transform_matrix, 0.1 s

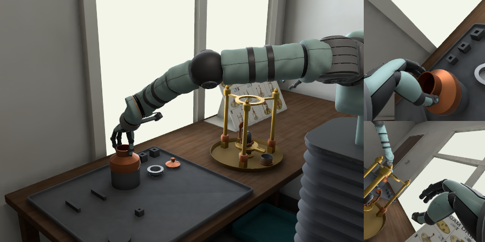R 441 -249 242, 34 61 -72, 47 55 69, 33, tips 13 17 104, 20 61 105, 5 62 105. L 607 453 128, 0 0 -100, -100 0 0, 47, tips 13 -8 105, 20 -68 105, 5 -68 105. Base. Camera -377 1195 698, 65 -67 -36, -72 -70 0
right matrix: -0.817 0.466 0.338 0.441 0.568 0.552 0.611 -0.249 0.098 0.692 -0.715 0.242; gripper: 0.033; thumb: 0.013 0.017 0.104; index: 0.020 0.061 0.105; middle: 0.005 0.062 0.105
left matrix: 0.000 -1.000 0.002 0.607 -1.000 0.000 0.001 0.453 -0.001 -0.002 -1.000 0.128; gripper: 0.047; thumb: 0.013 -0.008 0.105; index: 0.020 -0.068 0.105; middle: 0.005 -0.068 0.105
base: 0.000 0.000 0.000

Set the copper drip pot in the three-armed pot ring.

right matrix: -0.818 0.466 0.338 0.440 0.567 0.552 0.611 -0.249 0.098 0.692 -0.715 0.242; index: 0.021 0.062 0.105
left matrix: 0.000 -1.000 0.003 0.606 -1.000 0.000 0.001 0.453 -0.001 -0.003 -1.000 0.132; gripper: 0.032; thumb: 0.014 -0.029 0.101; index: 0.019 -0.057 0.104; middle: 0.005 -0.057 0.103
